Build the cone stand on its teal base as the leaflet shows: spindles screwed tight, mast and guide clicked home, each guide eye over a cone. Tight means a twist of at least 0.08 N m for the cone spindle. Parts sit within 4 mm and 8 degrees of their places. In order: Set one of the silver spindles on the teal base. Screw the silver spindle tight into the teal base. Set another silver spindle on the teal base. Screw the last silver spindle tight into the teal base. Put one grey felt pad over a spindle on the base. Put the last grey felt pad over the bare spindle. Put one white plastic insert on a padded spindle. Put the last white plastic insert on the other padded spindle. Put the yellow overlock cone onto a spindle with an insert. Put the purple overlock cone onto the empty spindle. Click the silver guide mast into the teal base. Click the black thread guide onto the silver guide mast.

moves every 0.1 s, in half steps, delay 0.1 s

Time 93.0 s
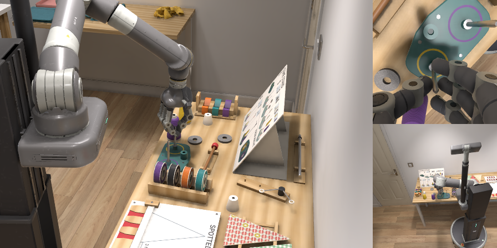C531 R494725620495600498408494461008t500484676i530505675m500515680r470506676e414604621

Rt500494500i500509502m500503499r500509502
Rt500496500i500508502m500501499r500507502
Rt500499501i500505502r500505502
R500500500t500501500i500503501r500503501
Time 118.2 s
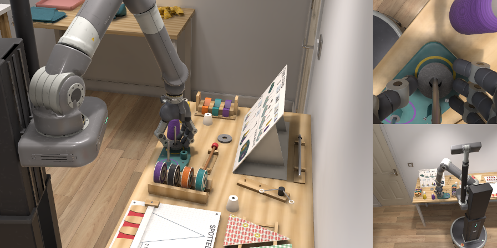C531 R494740620501600500589499546049t500464676i530533678m500536679r470533678e453583598

R500502500
R502504500
R500504500
R498508500i500499500
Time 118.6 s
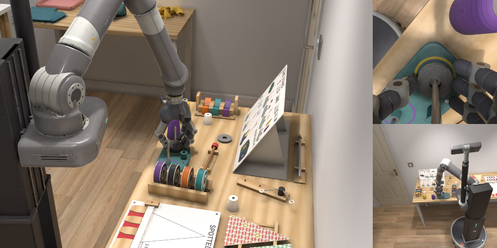C531 R494741620501600500589499546049t500464676i530533678m500536679r470533678e454583598

R498510500
R500510500
R500510500
Rt500501500m500499500
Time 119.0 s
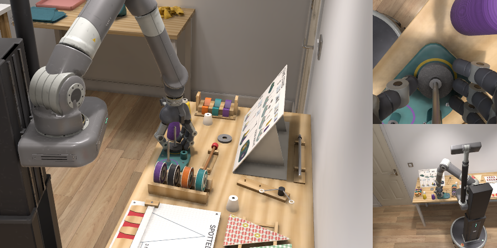C531 R494743620501600500589499546049t500464676i530532678m500536678r470533678e455585599

Rt500499500i500501500m500501500r500501500
Rt500498500i500503500m500502500r500503500
Rt500496500i500505500m500504500r500504500
Rt500495500i500506500m500505500r500505500
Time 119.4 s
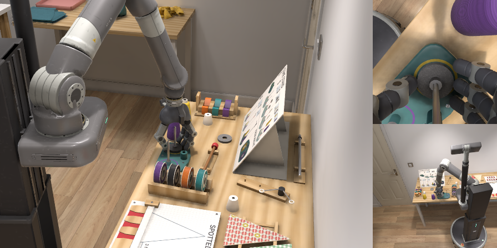C531 R494743620501600500589499546053t500462676i530535678m500538679r470535678e455585599

Rt500491500i500509500m500509500r500509500
Rt500493500r500507500
Rm500503499
hold
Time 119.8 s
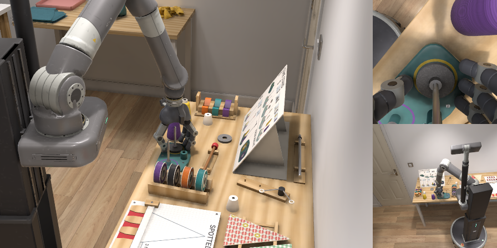C531 R494743620501600500589499546067t500454676i530543678m500545678r470543678e455585599

Rr500501500
Rm500499500
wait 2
R500472498
R500444498
R498426500
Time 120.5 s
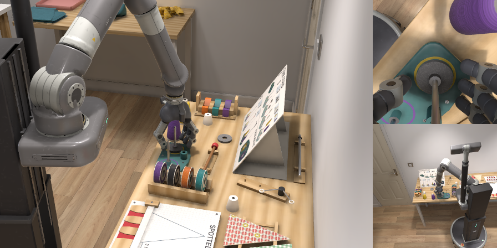C531 R494735619501600500589499546067t500454676i530543678m500544678r470544678e452581597

R500420500t500499500i500501500m500501500r500501500
R500418500
R502418500498498502500
R513418506498490502500
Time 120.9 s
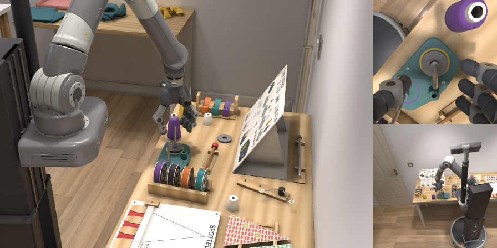C531 R494716620501600500588499548068t500454676i530544678m500545678r470544678e443570589

R528424513500478500500e482474473
R549440524500460500500
R566462533498446502500
R579486537498438502500
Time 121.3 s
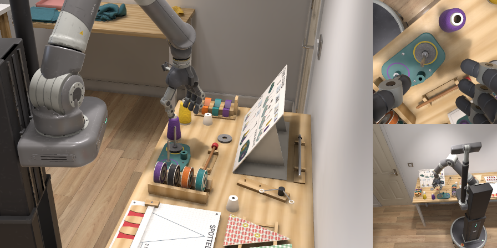C531 R504705624500600500571500570068t500454676i530544678m500545678r470544678e444567585

R583504539500434500500
R583518539500432500500
R583528539500432500500
R583540539502432500500
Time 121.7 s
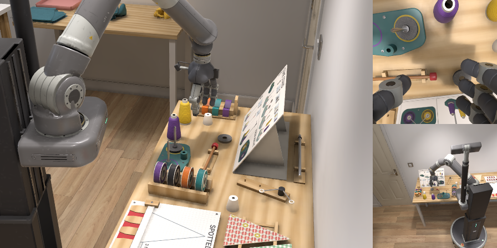C531 R525709635499600499521501598068t500454676i530544678m500545678r470544678e460578588

R579548539502434498500
R574556534502440498500
R564560532502446498500e556576515
R551560524502458498500e544570515
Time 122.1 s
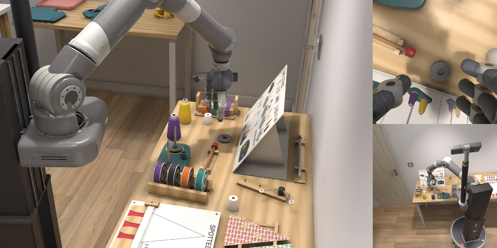C531 R539720641499600499480501598068t500454676i530544678m500545678r470544678e475595592

R534554518502472498500
R517542509502484498500
R507530505502492498500
R502516502
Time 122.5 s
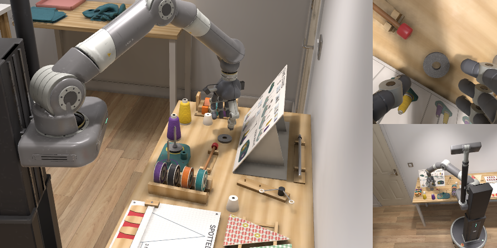C531 R544730644499600500466500594068t500454676i530544678m500545678r470544678e481605593

hold
hold
hold
hold
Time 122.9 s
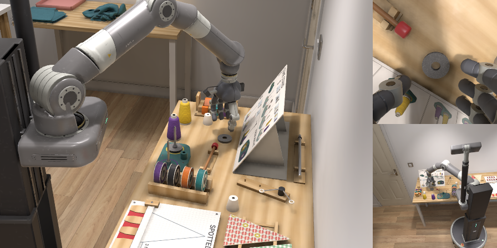C531 R544730644500600500466500594068t500454676i530544678m500545678r470544678e481605593

R498528500
R498554500
R500566500
R502560500
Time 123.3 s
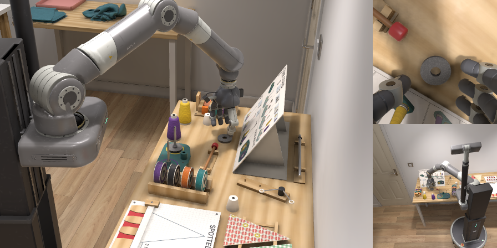C531 R544742644500600500466500594068t500454676i530544678m500545678r470544678e483611595

R500548500
R500532500
R500516500
hold
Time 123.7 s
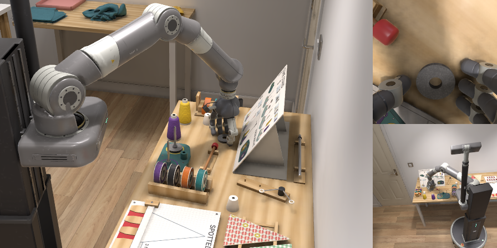C531 R544748644500600500466500594068t500454676i530544678m500545678r470544678e484616596

Rt500509499i500492500m500492500r500492500
Rt500502499i500499500m500499500r500499500
Rt500505499i500498500m500498500r500498500
Rt500506499i500497500m500497500r500497500
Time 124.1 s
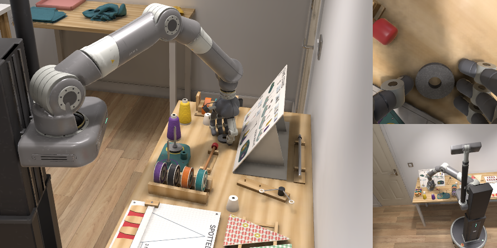C531 R544748644500600501466499594061t500458675i530541678m500542678r470541678e484616596

Rm500496500
R498504498498500500500
Rt500504500i500497500m500496500r500497500
Ri500496500m500496500r500497500
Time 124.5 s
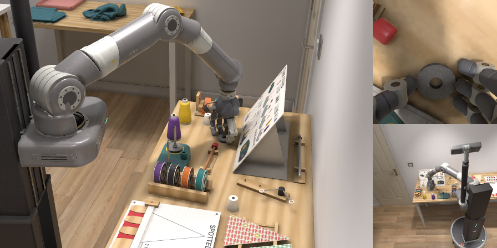C531 R544748644500600501466499594053t500464675i530538678m500539678r470538678e484616596

Rr500497500
R500500500500500500500t500502500m500496500r500497500
Rt500503500m500495500
Ri500498500r500498500
Rr500498500
Rt500503500i500498500m500495500
Rr500498500
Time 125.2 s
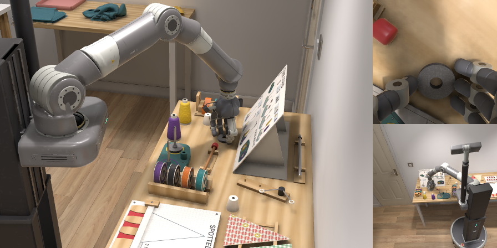C531 R544747644500600501466499594050t500465676i530533678m500538678r470533678e484616596

Rt500504500i500498500
Rm500494499
Rr500499500
Rt500504499i500499500m500493499r500498500
Ri500499500
Rr500499500
Rt500503499m500494499
R500498498t500502500m500495499r500501500
R500488498t500501500i500501500
R500468500
